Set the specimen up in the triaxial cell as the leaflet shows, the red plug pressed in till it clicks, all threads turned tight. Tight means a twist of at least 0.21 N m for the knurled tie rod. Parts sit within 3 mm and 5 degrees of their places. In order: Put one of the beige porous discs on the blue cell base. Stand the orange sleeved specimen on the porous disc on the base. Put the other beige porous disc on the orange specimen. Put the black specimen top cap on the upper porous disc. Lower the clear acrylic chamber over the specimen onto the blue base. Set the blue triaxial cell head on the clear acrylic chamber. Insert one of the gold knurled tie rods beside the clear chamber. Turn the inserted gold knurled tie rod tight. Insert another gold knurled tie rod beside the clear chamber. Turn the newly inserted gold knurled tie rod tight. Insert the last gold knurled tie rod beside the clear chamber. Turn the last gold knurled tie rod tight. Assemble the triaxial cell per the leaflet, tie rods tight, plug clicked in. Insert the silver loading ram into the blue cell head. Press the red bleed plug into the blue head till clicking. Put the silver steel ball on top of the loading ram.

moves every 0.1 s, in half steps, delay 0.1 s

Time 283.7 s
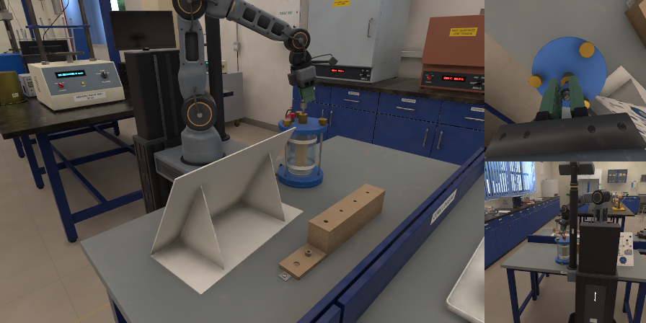C523 R554556507523597504515500401019e463479493

hold
hold
hold
R494482500500500500504
R488462497500500500513
R474440496
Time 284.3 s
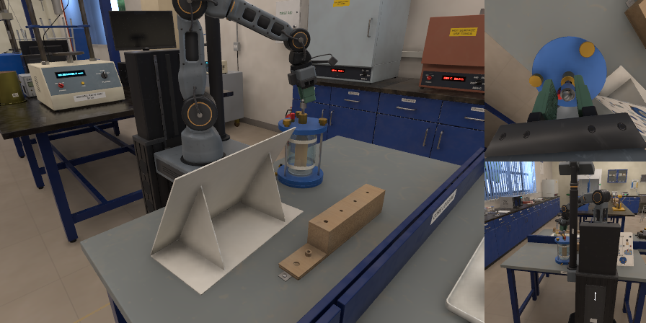C523 R554555506523597504515500401029e463479493

R462430495500500500509
R452430493
R450440493500500500504
R460456493
R472472496
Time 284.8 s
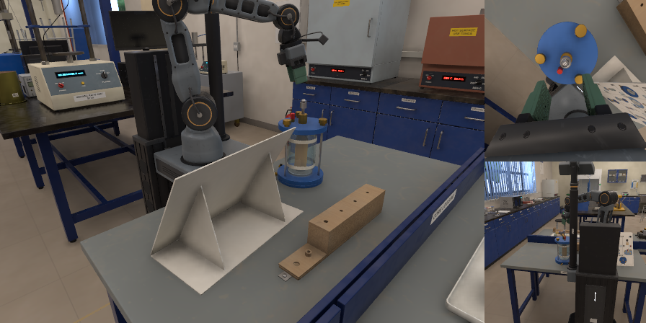C523 R544538505523597504514500401050e449481491

R486486499
R496496500
hold
hold
hold
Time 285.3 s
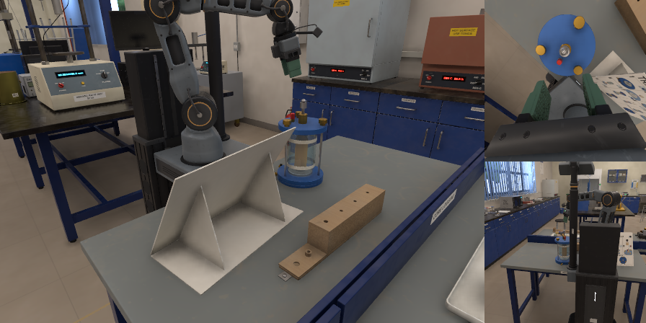C523 R540534504523597504514500401050e445482490

hold
hold
hold
hold
hold
